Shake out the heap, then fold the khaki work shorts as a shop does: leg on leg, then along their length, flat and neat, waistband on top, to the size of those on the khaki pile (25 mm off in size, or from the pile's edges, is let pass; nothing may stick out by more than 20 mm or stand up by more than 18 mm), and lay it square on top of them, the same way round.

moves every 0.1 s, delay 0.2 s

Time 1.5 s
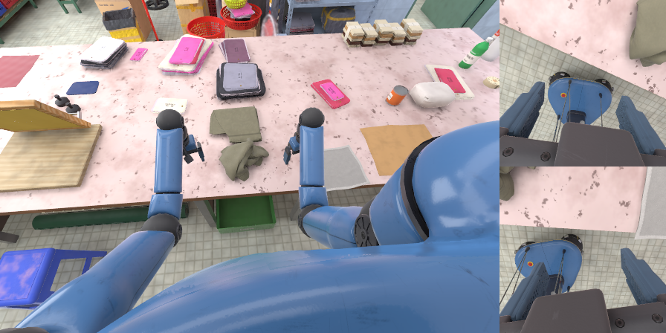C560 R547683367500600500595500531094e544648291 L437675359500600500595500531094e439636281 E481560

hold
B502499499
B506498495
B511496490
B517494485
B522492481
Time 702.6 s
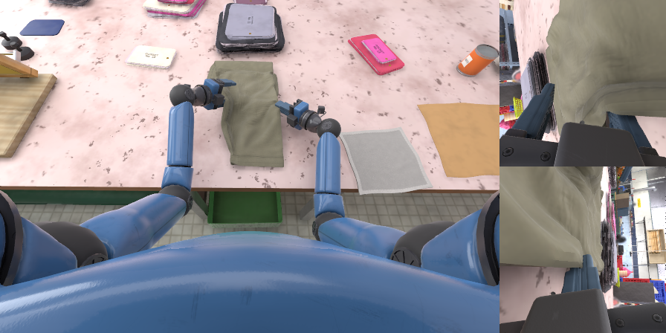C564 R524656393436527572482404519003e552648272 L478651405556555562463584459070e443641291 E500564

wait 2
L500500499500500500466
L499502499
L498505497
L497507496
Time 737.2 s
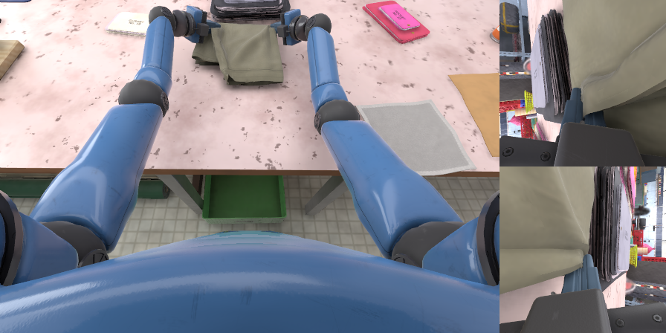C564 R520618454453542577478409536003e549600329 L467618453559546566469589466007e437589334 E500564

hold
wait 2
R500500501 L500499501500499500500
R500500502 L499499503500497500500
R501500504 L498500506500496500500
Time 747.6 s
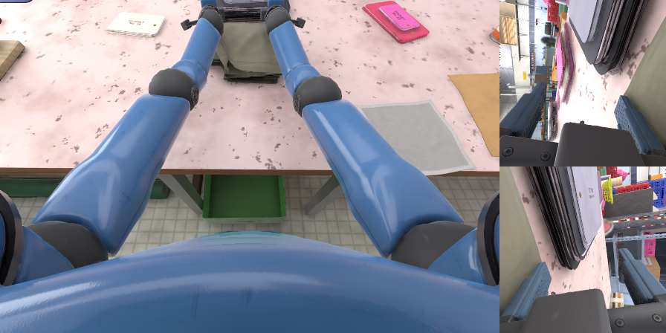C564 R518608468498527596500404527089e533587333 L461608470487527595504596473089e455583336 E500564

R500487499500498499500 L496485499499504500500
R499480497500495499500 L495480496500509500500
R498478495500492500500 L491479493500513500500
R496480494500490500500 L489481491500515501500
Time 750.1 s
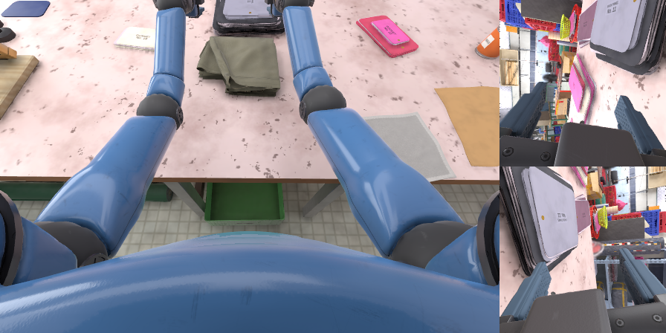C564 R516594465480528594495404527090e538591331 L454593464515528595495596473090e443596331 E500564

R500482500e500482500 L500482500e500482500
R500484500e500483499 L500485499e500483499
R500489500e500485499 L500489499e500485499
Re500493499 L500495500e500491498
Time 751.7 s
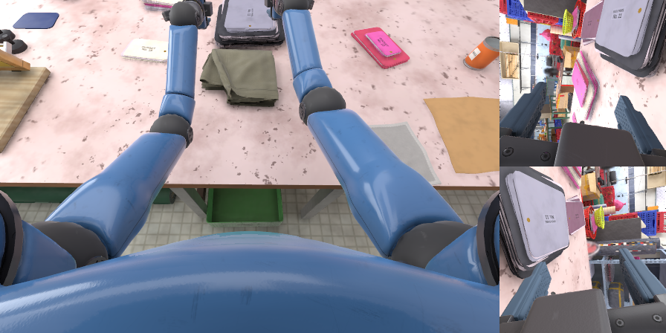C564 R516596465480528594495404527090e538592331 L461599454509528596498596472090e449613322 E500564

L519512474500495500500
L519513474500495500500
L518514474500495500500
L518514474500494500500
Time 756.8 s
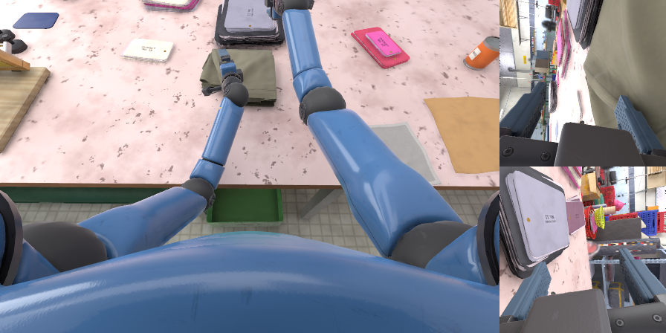C564 R516596465480528594495404527090e538592331 L473636422477527593507596474090e458637293 E500564

hold
hold
L500502500
hold
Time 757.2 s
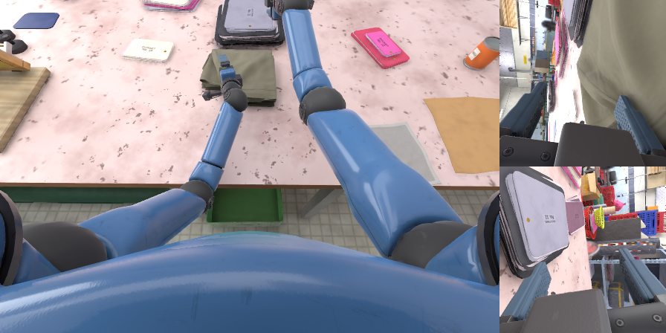C564 R516596465480528594495404527090e538592331 L472639422477527594507596474089e458638293 E500564

L500497500
L500491500
L499479503
L497471508
L494478522500499500500
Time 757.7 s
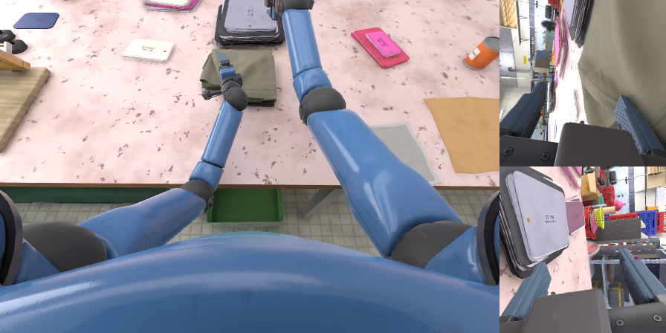C564 R516596465480528594495404527090e538592331 L472636422477527593507596474090e459637294 E500564

L493491533
L494505526500499500500
L496515513
L497518503
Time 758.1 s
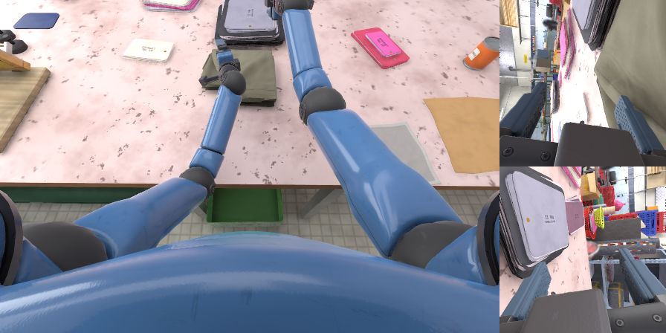C564 R516596465480528594495404527090e538592331 L470629432476527593507596474090e460630304 E500564

L497515500
L498513499
L498509499
L499505500
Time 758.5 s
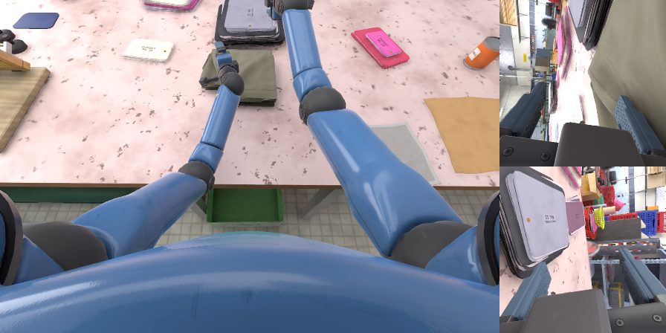C564 R516596465480528594495404527090e538592331 L469636434476527593507596474090e459630304 E500564

hold
hold
hold
L500496500
L500490500
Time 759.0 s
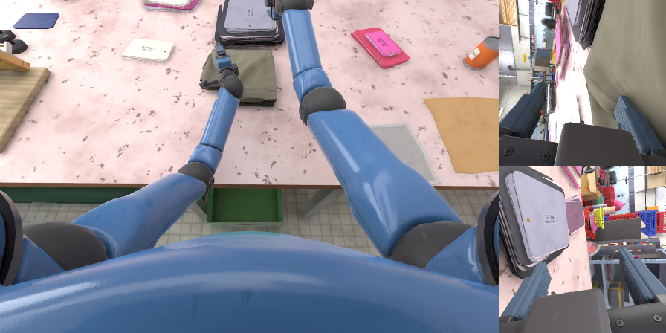C564 R516596465480528594495404527090e538592331 L468638434476527593507596474090e459630304 E500564

L499481503
L497475508
L495481521
L493492532500501500500
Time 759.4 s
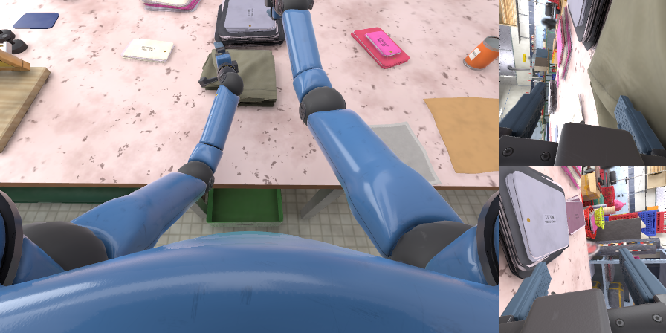C564 R516596465480528594495404527090e538592331 L468632435476527593507596474090e459629306 E500564

L494506525
L496515512500501500500
L497518503
L497515500
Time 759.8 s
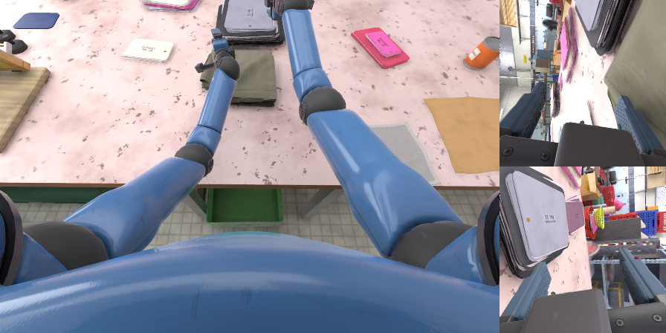C564 R516596465480528594495404527090e538592331 L466630445476527593507596474090e459621313 E500564

L498512499
L499509500
hold
L500501500
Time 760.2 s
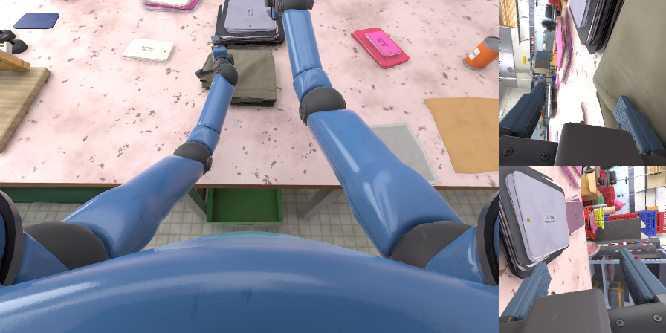C564 R516596465480528594495404527090e538592331 L464637446477527593507596474090e458621314 E500564

hold
L500500500
L500496500
L500490500
L499481502
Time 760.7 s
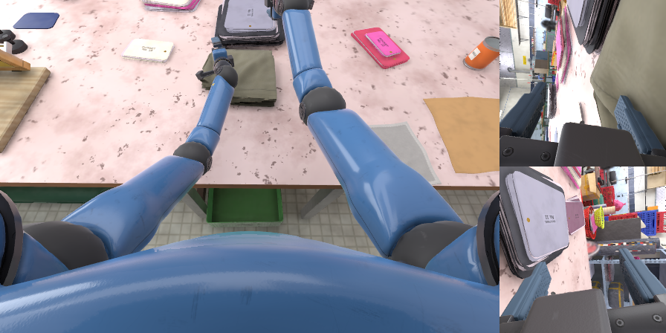C564 R516596465480528594495404527090e538592331 L464638446477527593507596474090e458621314 E500564

L498475507
L496481518500503500500
L495492528500505500500
L495505522
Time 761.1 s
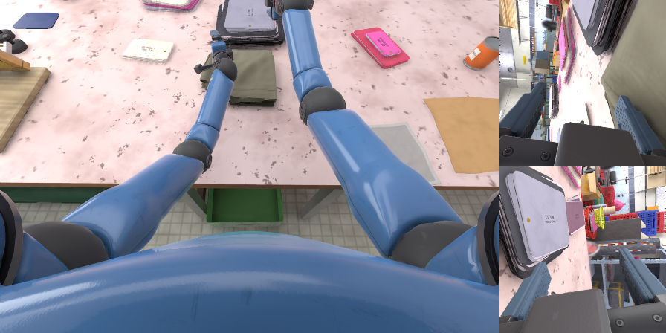C564 R516596465480528594495404527090e538592331 L464630449478527594507596474090e458617318 E500564

L497515511500502500500
L498518503
L497515500
L498512500
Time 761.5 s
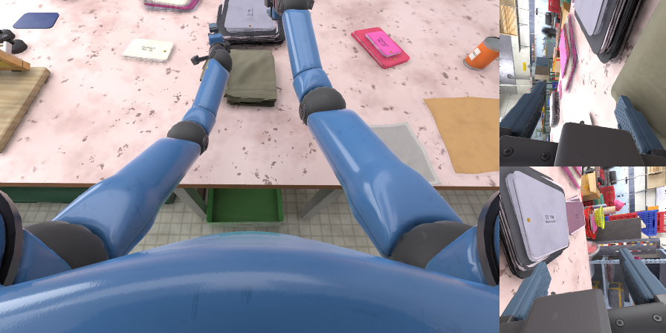C564 R516596465480528594495404527090e538592331 L462633457482527594506596473090e457609323 E500564

L499509500
hold
hold
hold
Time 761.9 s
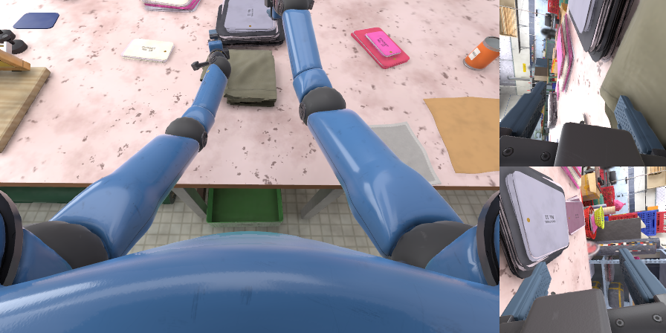C564 R516596465480528594495404527090e538592331 L461638457482527595506596473090e456608324 E500564

hold
hold
L500496500
L500490500
L498482498500502500500
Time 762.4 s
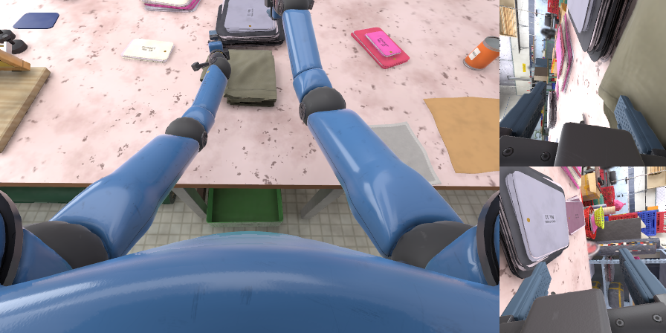C564 R516596465480528594495404527090e538592331 L461637457482527595506596473090e456609324 E500564

L495477496500504500500
L491482493500509500500
L487490490500513500500
L485497489500514500500
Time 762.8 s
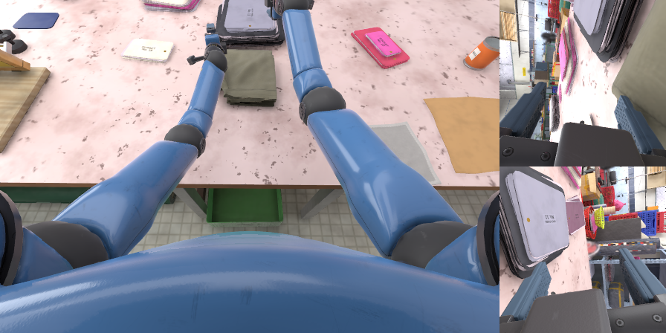C564 R516596465480528594495404527090e538592331 L459629455489528595504596473090e453615320 E500564

L486501490500514500500
L490508492501511500500
L495515495501507500500
L499518498
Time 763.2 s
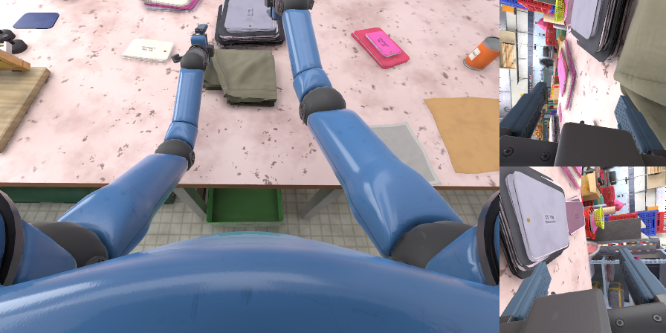C564 R516596465480528594495404527090e538592331 L453630451508527596499596473090e445622315 E500564

L500517499
L500513499
L500508500
L500504500
